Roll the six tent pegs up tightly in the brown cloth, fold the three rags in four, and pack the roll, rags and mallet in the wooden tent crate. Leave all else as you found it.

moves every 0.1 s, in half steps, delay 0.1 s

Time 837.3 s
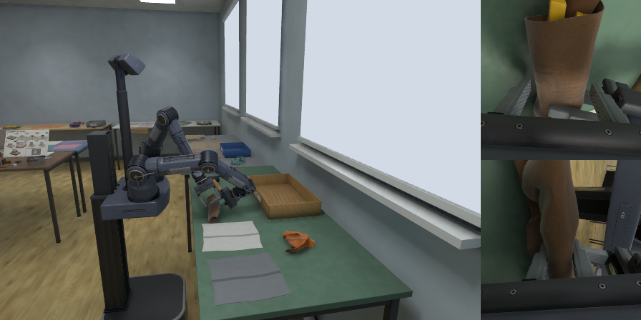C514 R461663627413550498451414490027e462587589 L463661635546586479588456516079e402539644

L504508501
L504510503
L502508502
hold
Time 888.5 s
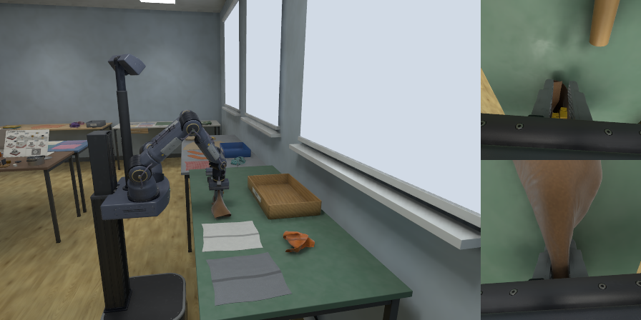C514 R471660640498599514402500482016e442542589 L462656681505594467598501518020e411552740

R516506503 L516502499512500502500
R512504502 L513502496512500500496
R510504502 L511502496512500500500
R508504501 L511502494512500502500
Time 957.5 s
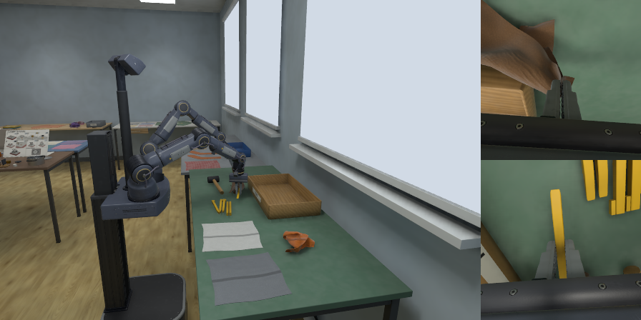C514 R498663674500600500400500509011e447566628 L488638744539592507480501598002e406535723

R497496485
R497496485
R497496485
R496496487
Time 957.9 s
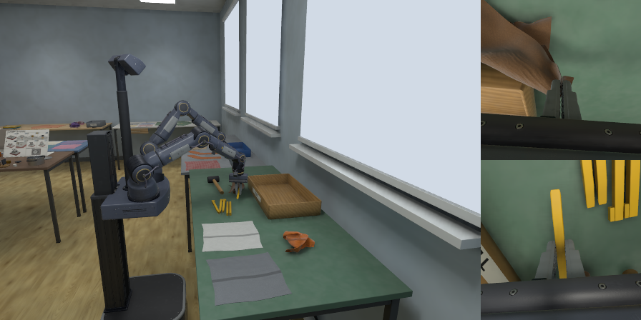C514 R498662672500600500400500509011e447564626 L489638744539592507480501598002e406535723

R498496487
R499496486
R499496486
R497496485
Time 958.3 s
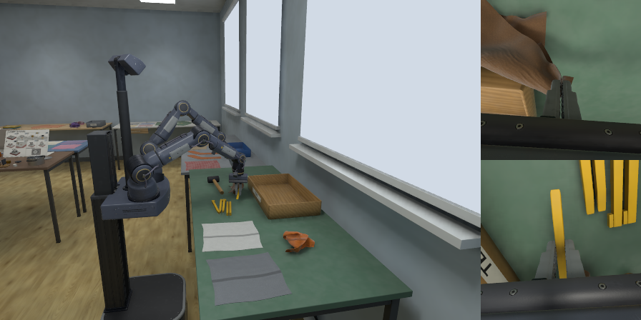C514 R498662670500600500400500509011e447563625 L489638744539592507480501598002e406535723

R496496487
R497496485
R499496486
R499496486
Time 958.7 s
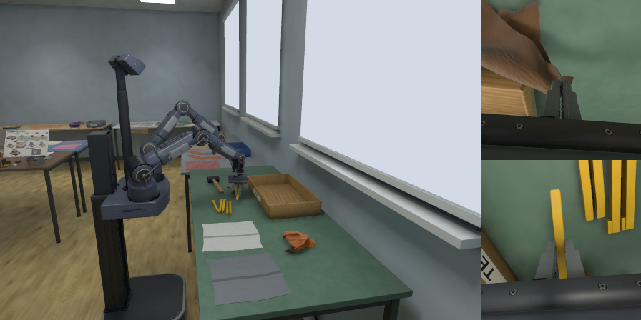C514 R497661667500600500400500509011e447561623 L489638743539592507480501598002e406535723

R496496487
R496496487
R499496486
R499498486 L498498500502500500500
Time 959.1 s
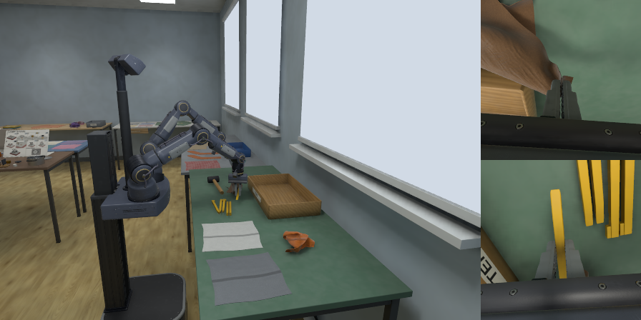C514 R497661665500600500400500508011e447560621 L489638743539592507480501598002e406535723

R497498485500500500500
R497496485
R499496486
R499496486
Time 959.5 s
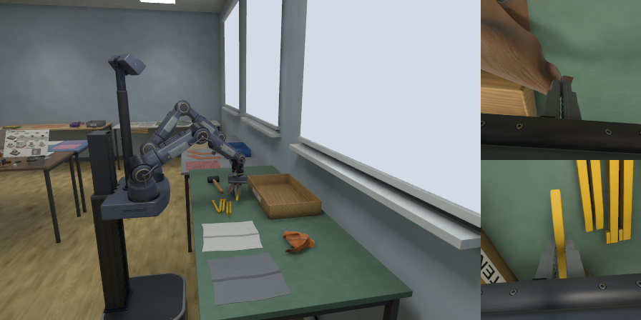C514 R497660662500600500400500508011e447558619 L489638743539592507480500598002e406535723

R498498500 L498498498500500500500
hold
hold
hold
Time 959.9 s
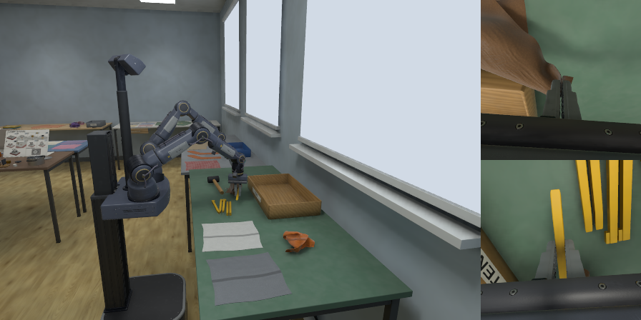C514 R497660662500600500400500508011e447558619 L489638743538592507480501598002e406535723

hold
hold
R498500498
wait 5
R483492493 L482494497
R467486490 L467490492
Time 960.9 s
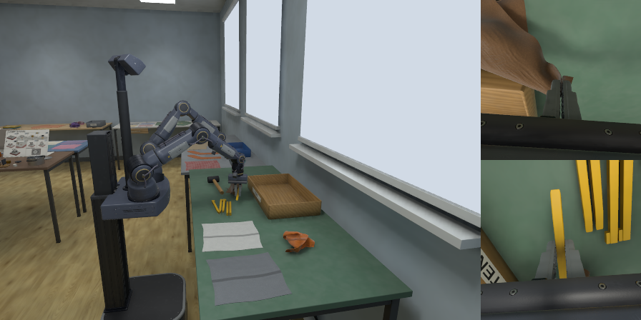C514 R497660662500600500400500508011e447558619 L489638743538592507480501598002e406535723

R459482490 L459488488
R459482490 L457488488
R459484488 L459490490
R461484489 L461490491
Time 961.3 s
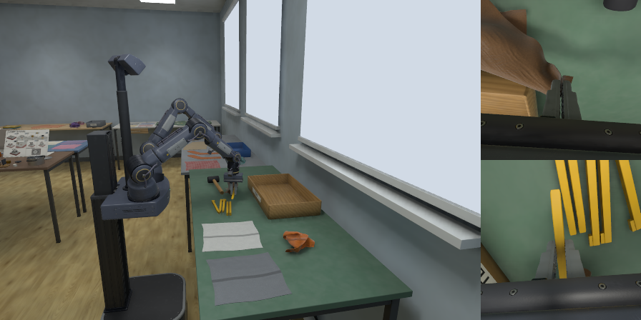C514 R489657661500600500400500508011e444551617 L481636741539592507480501598002e401531722

R461482491 L461490489
R461482491 L461490489
R459484490 L459490488
R459484488 L459490488
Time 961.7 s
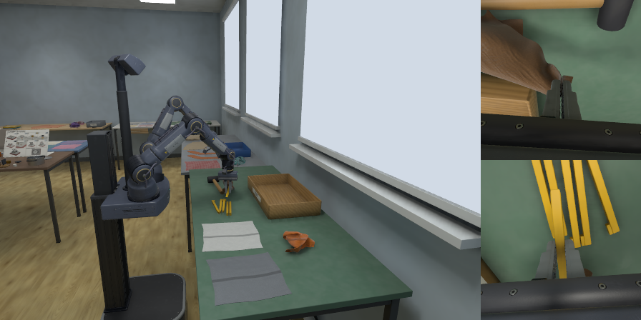C514 R481654659500600500400500508011e439545616 L473635739539592507480501598002e395527721

R459482490 L459490488
R463484491 L463490489
R477490494 L477494494
hold
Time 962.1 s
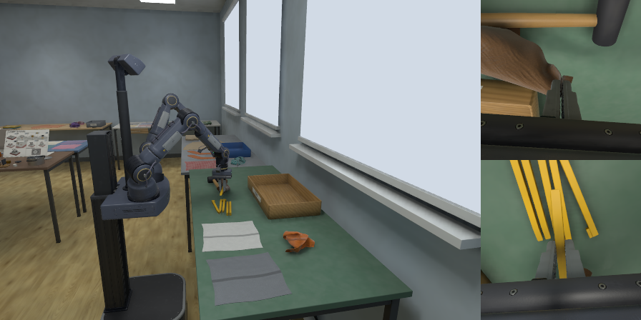C514 R473651658500600500400500508011e435539614 L465633737539592507480501598002e388524720

R498498498
hold
hold
hold
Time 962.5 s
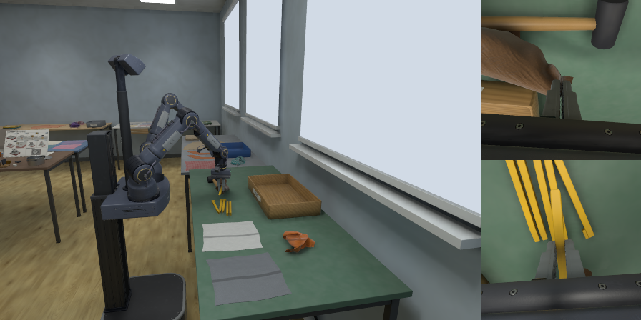C514 R472650657500600500400500508011e434539613 L464633737538592507480501598002e388523720

hold
R493500505500486500500 L489502496497506508500
R485500514500470500500 L479504494496512513500
R483500517500464500500 L473506493493514517500
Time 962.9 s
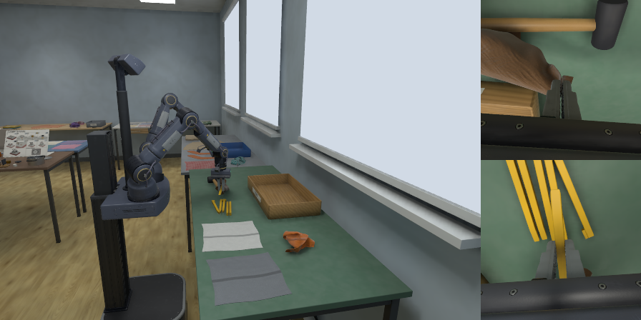C514 R472650658500600500400500505011e434539613 L464633737537593506482501598002e387524721

R483498517502464500500 L473506493492514519500
R483498517502464500500 L475508493492516519500
R483500515500464500500 L475508493493516517500
R481500517500464500500 L473508491493514517500
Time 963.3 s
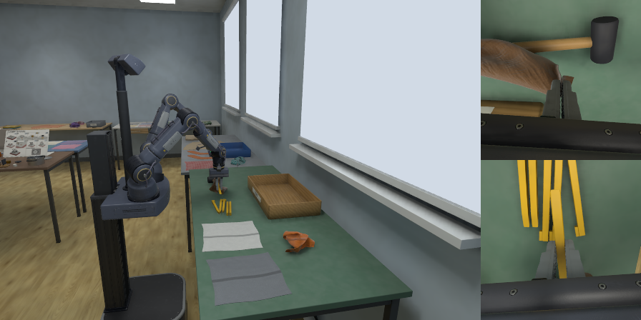C514 R469650662500600500402500478011e435539614 L458635736524597498492504600002e388525724

R481498517502464500500 L473506493493514517500
R483498515502464500500 L475506493492514519500
R483500515500464500500 L475506493492514519500
R483500517500464500500 L475506493493516517500
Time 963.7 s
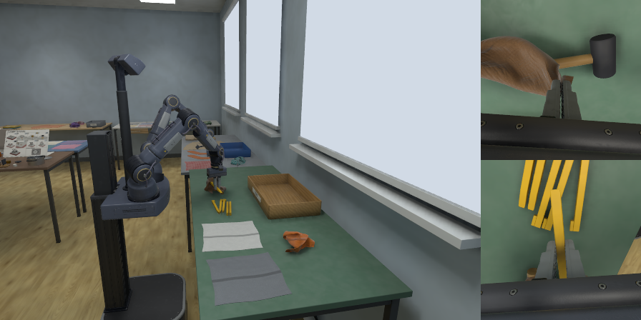C514 R465651666500600501412500453011e436540614 L453637735511599490502510600002e390527726

R483500517500464500500 L475504493493516515500
R483498515502462498500 L474508489495518503500
R483500515502462500500 L476510485500522488500
R483500513500462500500 L476510485501524482500
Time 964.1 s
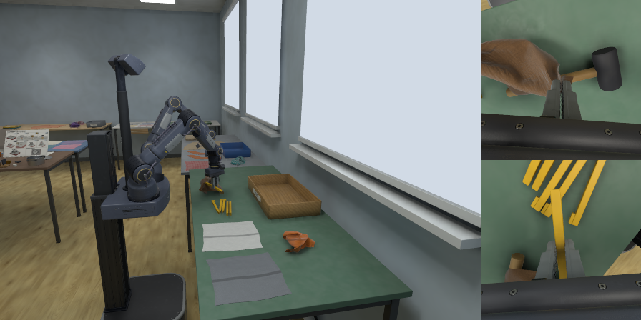C514 R462651670500600500428500430011e437541615 L448639734500599485513515598002e391528727

R483500515500462500500 L479510484500524480500
R483500515500462500500 L481510484500524480500
R483500513500462500500 L479508484500524480500
R483500513502460500500 L477510484499524482500
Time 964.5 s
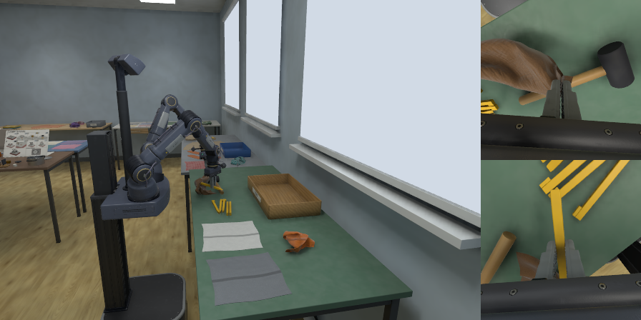C514 R458651673499600500451500413011e438543616 L444641731512598484532511594002e384526729

R483500515502460500500 L479510484499524482500
R483502515500462500500 L479508482499522482500
R483500515500462500500 L479508484500522480500
R483500515500462500500 L477510484500524480500
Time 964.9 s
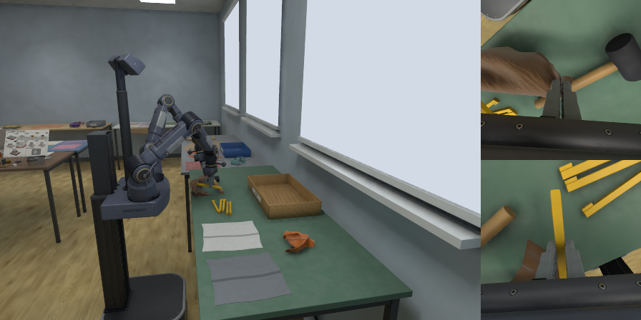C514 R455652677499600500478500403011e439545617 L439644728522596481549506587002e378526731

R483500513500462500500 L479510484499524482500
R484500511500460500500 L481510480495524485500
R484500507502460500500 L483510481490522488500
R484500507502462500500 L485510481490520490500
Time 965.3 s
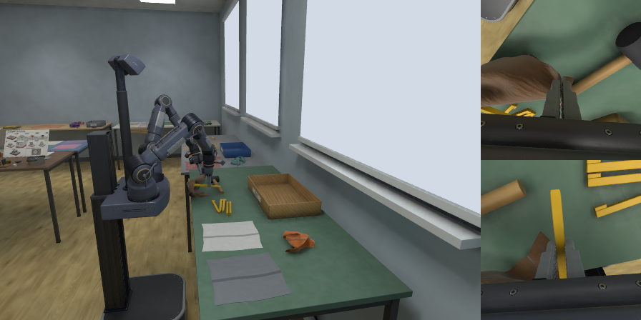C514 R452652680499600500507500400011e440547618 L435646725531592474564500577002e373527735

R485500505500462500500 L485510481489520492500
R485500505500460500500 L485510481489520492500
R484502507500462500500 L485510481489520492500
R484502507500462500500 L483510481490520490500
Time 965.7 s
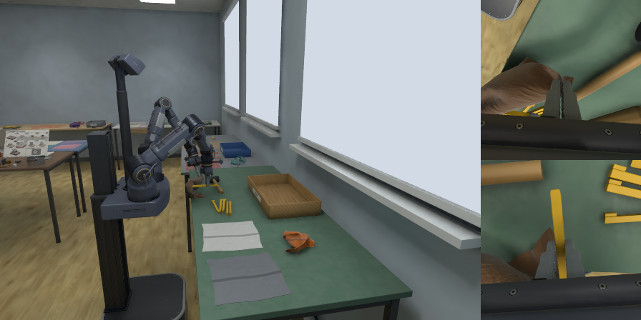C514 R449652682499600500535500406011e441548618 L432649721532587462574502567002e371532742

R484500507500462500500 L483510481490520490500
R485500505500460500500 L483510481489520492500
R484500507500460500500 L483510481489520492500
R486500508500462500500 L483510481489520492500
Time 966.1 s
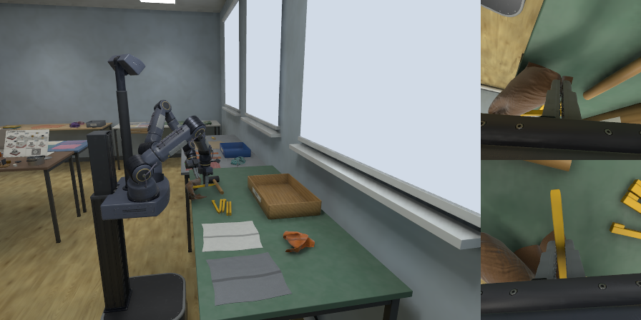C514 R446653684499600500561500420011e442550619 L429651717531581451584501555002e369537748

R486500508502462500500 L485510483491520492500
R489500504502464500500 L488508486493516495500
R492500501500466500500 L494504489492512497500
R494500499500468500500 L496504491492512497500
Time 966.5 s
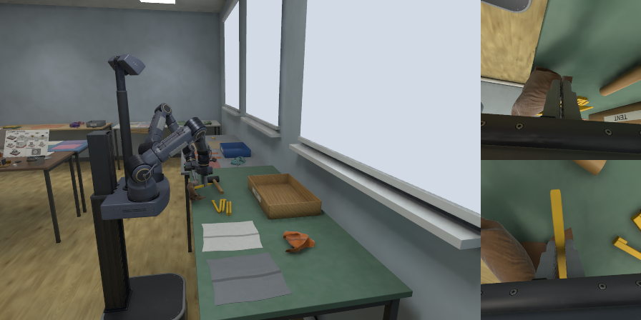C514 R443653686499600500580501440011e443552620 L426654714528576441590500543002e368543753

R494500501500468500500 L496504491494512497500
R494500501500468500500 L496504491494512499500
R494500501500468500500 L496504491494512499500
R494502501500468500500 L496504491494510497500
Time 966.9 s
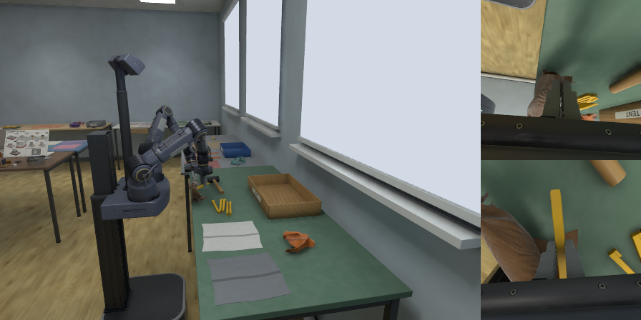C514 R442654686500600500592500462011e444554620 L426655713524572435594500535002e369546756

R494500501500466500500 L496504491494510497500
R494500501500468500500 L496504491494512499500
R494500501500468500500 L495504493494512499500
R492502501500466500500e533550486 L495504493494512497500
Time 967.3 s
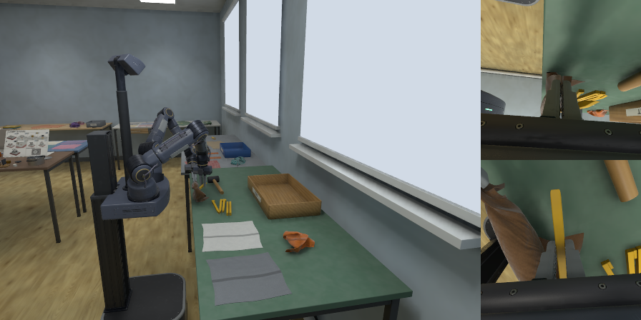C514 R441654687499600499599500485011e446556620 L425656711519569430596500527002e371550759

R492502501500468500500e561600466 L495504493494510497500
R498500498e548586472 L499502494496506499500
Re518538489 L499500496
R498496500
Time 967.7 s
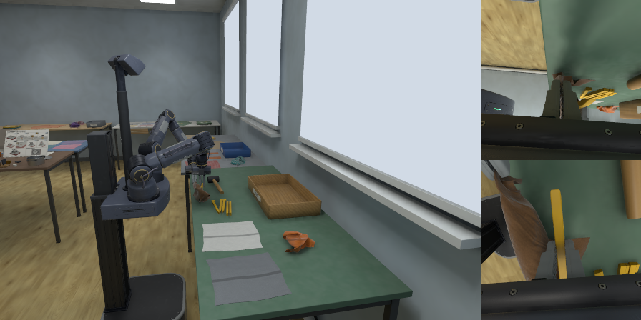C514 R441655687499600499600501505011e454570615 L425657710515566426598500520002e372554761

hold
R498498498500498500500
hold
hold
